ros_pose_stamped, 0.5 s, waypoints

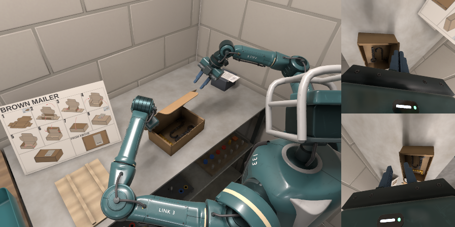R 571 -179 211, 34 34 -87, -91 -12 -40, 32. L 551 156 172, 41 -28 -87, 91 10 40, 2. Base. Camera -18 516 825, 56 -49 -67, -66 -75 0
right_pose: {position: {x: 0.5708, y: -0.1795, z: 0.2107}, orientation: {x: -0.746, y: 0.616, z: -0.024, w: 0.250}}
right_gripper: {position: 0.0320}
left_pose: {position: {x: 0.5511, y: 0.1563, z: 0.1717}, orientation: {x: 0.668, y: 0.699, z: 0.043, w: 0.252}}
left_gripper: {position: 0.0020}
base: {forward: 0.0000, left: 0.0000, turn_left: 0.000}

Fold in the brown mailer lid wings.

right_pose: {position: {x: 0.5757, y: -0.1649, z: 0.1730}, orientation: {x: -0.723, y: 0.642, z: -0.026, w: 0.256}}
right_gripper: {position: 0.0000}
left_pose: {position: {x: 0.5510, y: 0.1560, z: 0.1710}, orientation: {x: 0.669, y: 0.698, z: 0.042, w: 0.252}}
left_gripper: {position: 0.0000}
base: {forward: 0.0000, left: -0.0002, turn_left: 0.000}
